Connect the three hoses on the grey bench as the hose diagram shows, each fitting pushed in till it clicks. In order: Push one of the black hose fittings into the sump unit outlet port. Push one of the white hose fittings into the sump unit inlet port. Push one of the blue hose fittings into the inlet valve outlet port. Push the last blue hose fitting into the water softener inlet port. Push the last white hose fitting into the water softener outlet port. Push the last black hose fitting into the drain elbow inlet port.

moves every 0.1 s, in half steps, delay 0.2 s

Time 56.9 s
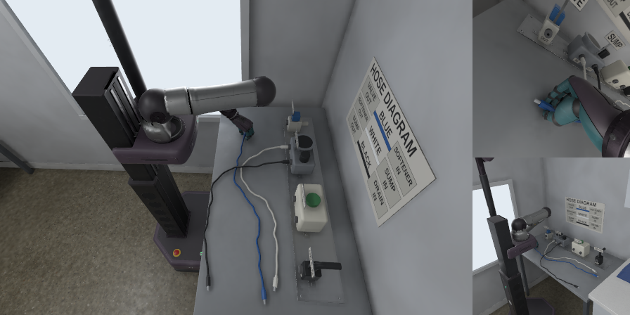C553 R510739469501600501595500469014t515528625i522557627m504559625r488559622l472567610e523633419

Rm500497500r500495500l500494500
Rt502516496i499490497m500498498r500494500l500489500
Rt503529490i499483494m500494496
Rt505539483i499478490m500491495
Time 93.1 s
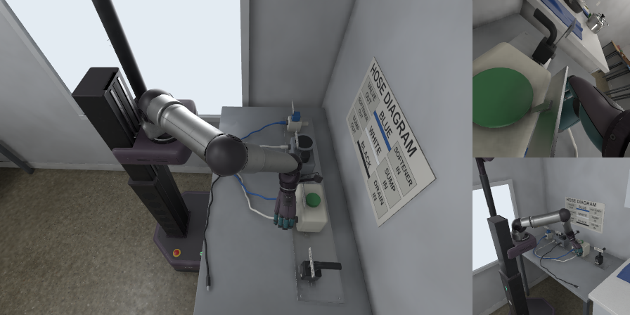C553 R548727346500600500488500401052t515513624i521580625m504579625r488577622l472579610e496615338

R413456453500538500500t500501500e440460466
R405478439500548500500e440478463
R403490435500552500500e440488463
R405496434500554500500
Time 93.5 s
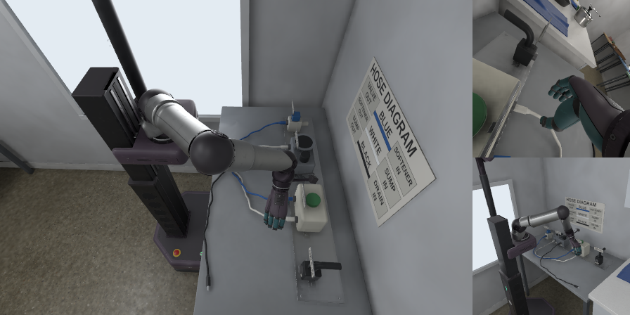C553 R537718341500600500474500403051t515514625i521580626m504579625r487579622l472581609e489607334

R403498433500554500500
R403498433500554500500
R403498433500554500500
R403498433499554502500
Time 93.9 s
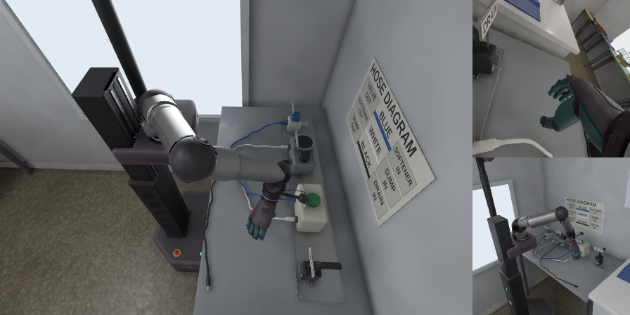C553 R523717330501600500448500415051t515514625i521580626m504579625r487579622l472581609e479605329

R404498431499554502500e431498472
R406498432499552502500e428500472
R406500432498552499500
R403506433498552499500
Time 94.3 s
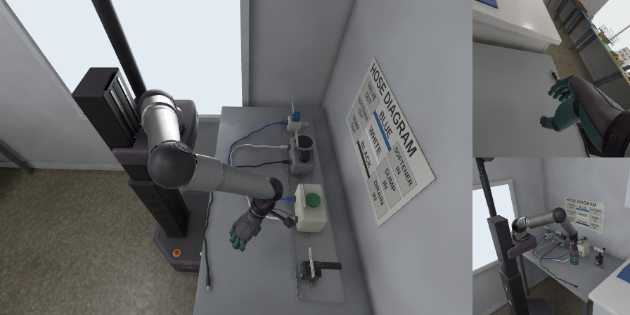C553 R508717319500600500425500433051t515514625i521580626m504579625r487579622l472581609e469604324

R399514432498554499500
R394524428500554500500
R392534427500554500500
R395546429500550500500
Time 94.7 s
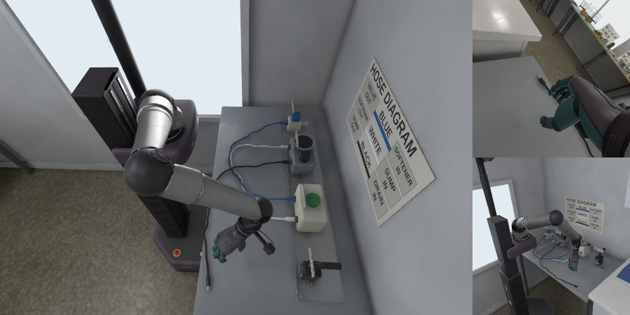C553 R493719308501600499410500457051t515514625i521580626m504579625r487579622l472581609e457604320

R401554436499544502500
R421548452499534502500e454544485
R443538466499524502500e466536489
R468522483
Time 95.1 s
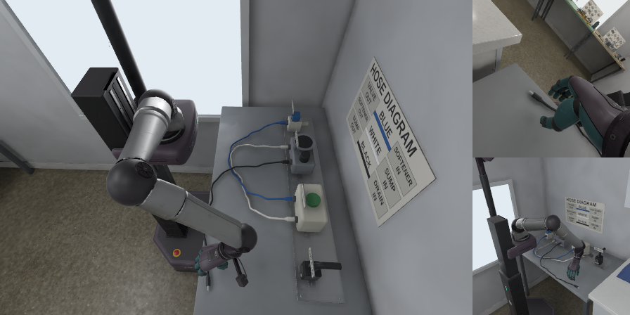C553 R477726297500600499402500482051t515514625i521580626m504579625r487579622l472581609e447608317

hold
hold
hold
hold
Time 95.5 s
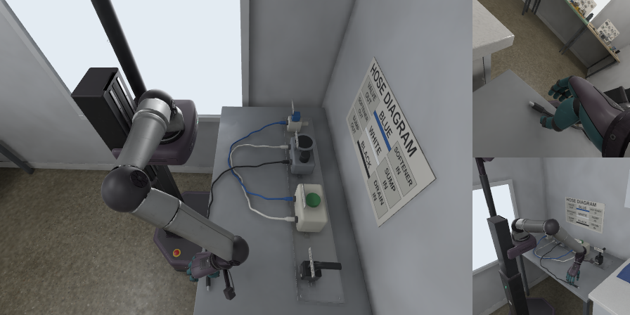C553 R472730294500600499400499490051t515514625i521580626m504579625r487579622l472581609e443613316

R500510500t500505500i500495500m500495500r500495500l500495500
R502522501498500499500
R502538501t500505500i500495500m500495500r500495500l500495500
R502546501t500505500i500494500m500495500r500495500l501495500
R502546501t500504500i500494500m500495500r500495500l501495500
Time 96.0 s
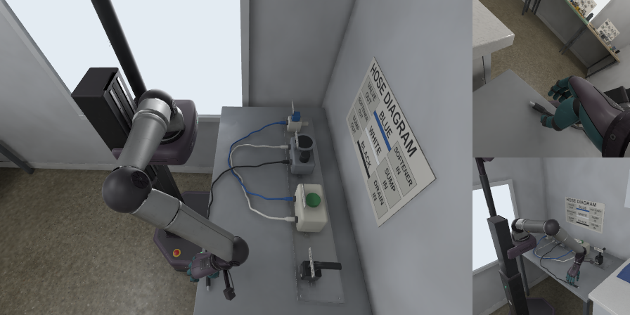C553 R472731294500600499400499490044t515517625i521576626m504576625r487576622l472578609e443614315

R502540501t500504500i500494500m500495500r500495500l500495500
Rt500505500i500494500m500495500r500495500l500495500
R499512502t500505500i500494500m500495500r500495500l500495500
Rt500505500i500494500m500495500r500495500l500495500
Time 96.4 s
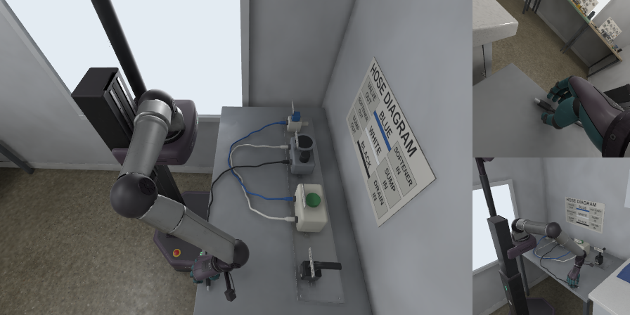C553 R472738293500600498400500490033t515522625i521569626m504570625r487570622l473572609e445619315

Rt500506500i500494500m500495500r500495500l500495500
Rt500506500i500494500m500495500r500495500l500495500
Rt500507499i500494499m500495500r500495500l500495500
Rt500508499i500493499m500495500r500495500l500495500
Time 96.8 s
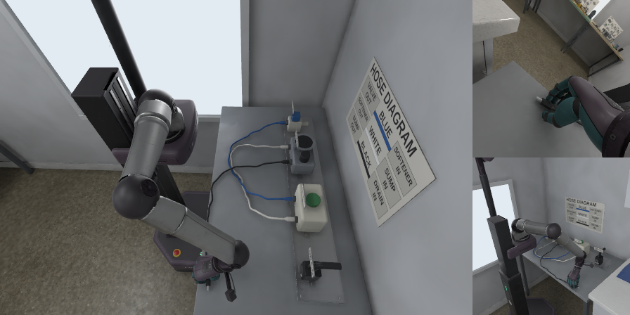C553 R473739293500600498400500490023t515525625i521562626m504564625r487564622l472566609e446620315

Rt500508499i500494500m500495500r500495500l500495500
Rt500502500i499500500m500495500r500495500l500495500
Rt500504499i499498499m500499500r500493500l500494500
Rt501519495i499490497m500495498r500494500l500494500
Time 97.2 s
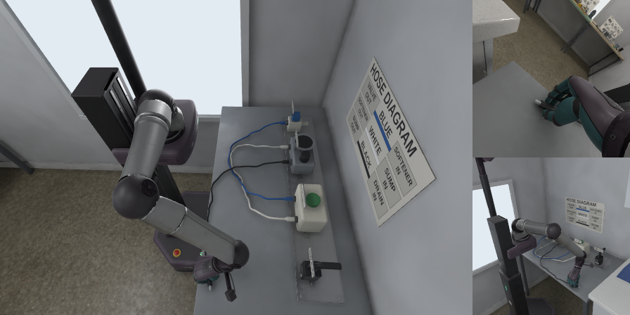C553 R473739293501600498400500490014t515529625i522557626m504558626r487558622l472559609e446620315

Rt503532488i499483494m500492496
Rt505541481i499478490m501490494
Rm501490495r501496499l500498500
Ri499478490
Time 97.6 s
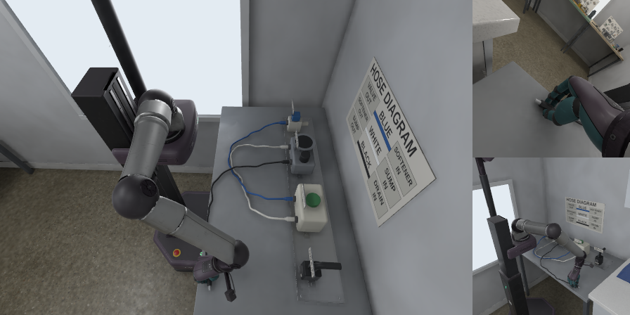C553 R473739293500600498400500490011t515530625i521556626m504556625r487552622l472553609e446620315

hold
Rt504539482i499477490m500489495r501493497
hold
hold
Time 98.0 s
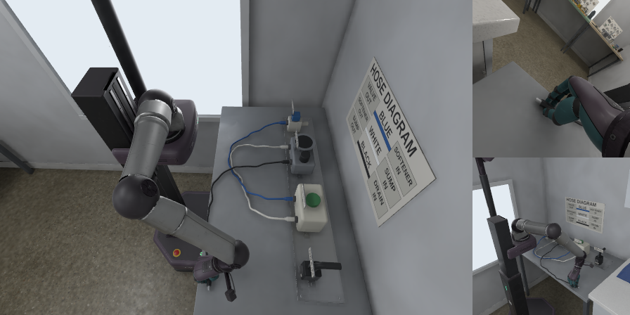C553 R473739293500600498400500490010t516532625i521557626m504556625r487552623l472551609e446620315

Rt504540481i496476489m502489495l501499500
R499502502
R499490502
R503476502501496498500
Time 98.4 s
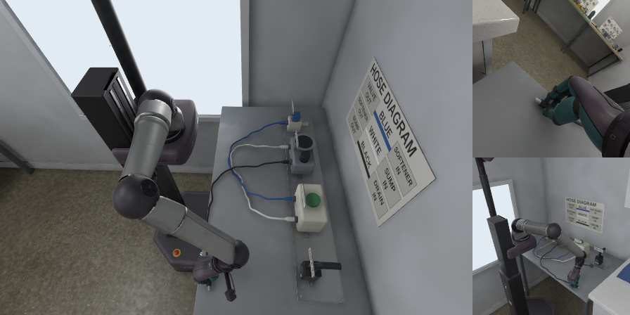C553 R472739293500600498400500490009t517531625i523556626m503555625r487551622l472550609e446620315

R518460503501486498500
R534450506500472500500
R548456510500460500500
R560468511500452500500
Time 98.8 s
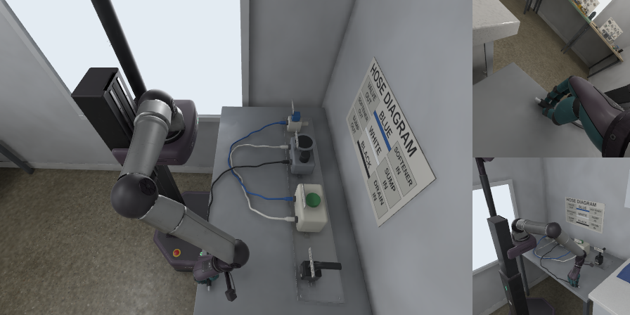C553 R473737293500600498401500488009t517532625i523557627m505555626r487550622l473550609e445618315

R564480512500448500500
R565486510500446500500
R564490512498446499500e534488509
R565490510498446499500e529490508
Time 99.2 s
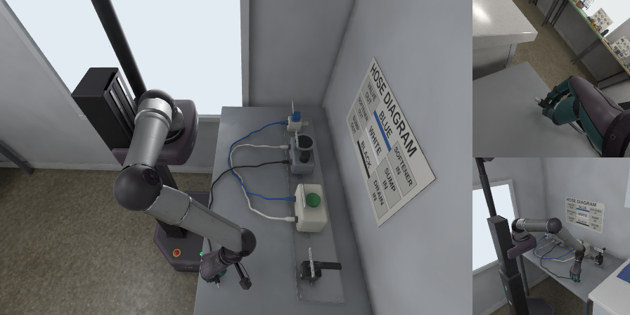C553 R481731294501600499406500466009t517532625i523557627m505555626r487550622l473550609e450613316

R564490512498446499500
R565488510500446500500
R564488512500446500500
R564490512500448500500
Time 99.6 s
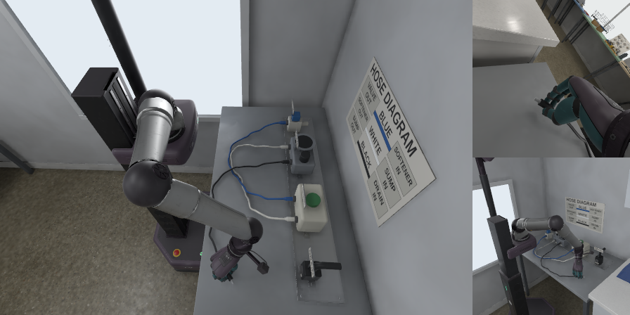C553 R492730296501600499420500440009t517532625i523557627m505555626r487550622l473550609e455611318

R564490512498446499500
R565490510498446499500
R567490511498446499500e517490508
R568494510501446498500
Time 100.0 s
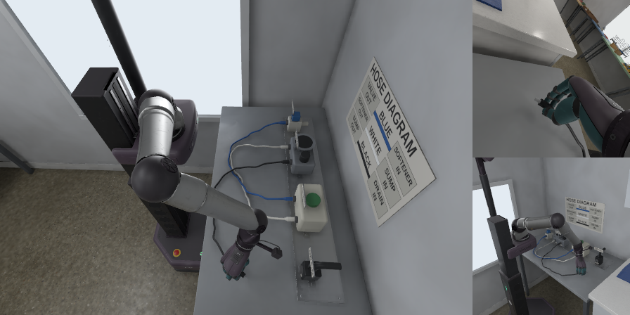C553 R502728297501600499440500420009t518532625i523557627m505555626r487550622l473550609e460609319

R574498509501446498500
R577500509500448500500
R579504508498450499500
R577508509498454499500
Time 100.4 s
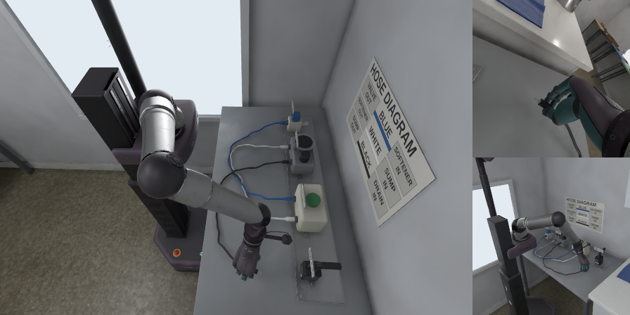C553 R513728299502600500466501406009t518532625i523557627m505555626r487550622l473550609e463608321

R565508507500462500500
R546506505500472500500
R528502504
hold
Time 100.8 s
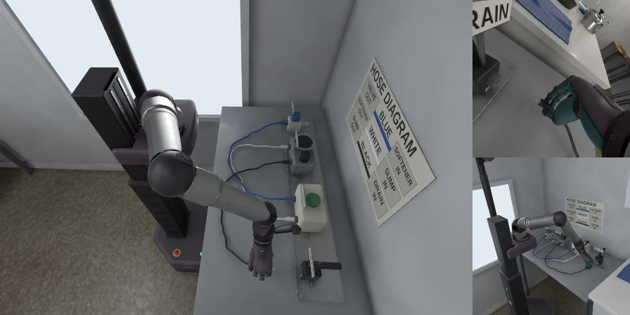C553 R525729300502600500491500400009t518532625i523557627m505555626r487550622l473550609e468609322

hold
hold
hold
R517498501e506512499
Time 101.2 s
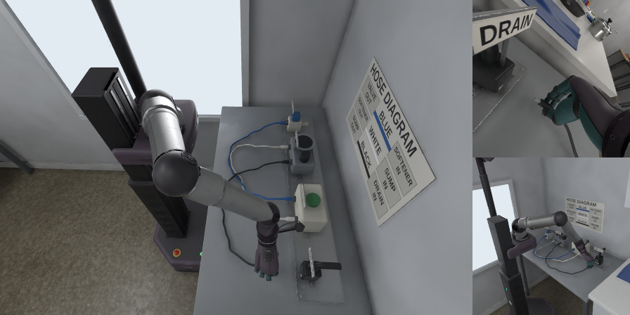C553 R529729300502600500498500400009t518532625i523557627m505555626r487550622l473550609e470609323

R538496499500502500500
R562494498499504502500
R572494498
R568494497499504502500
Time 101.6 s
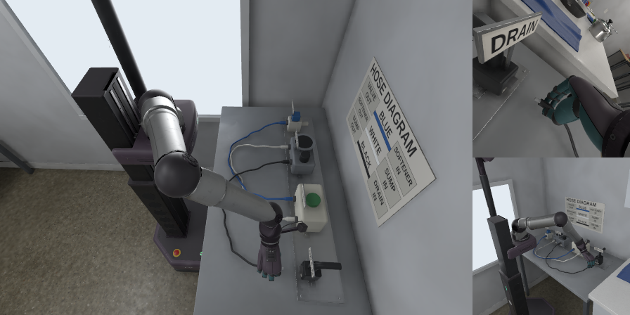C553 R532729300502600500498500400009t518532625i523557627m505555626r487550622l473550609e470611323

R554496499
R543496500
R537496501
R539496505
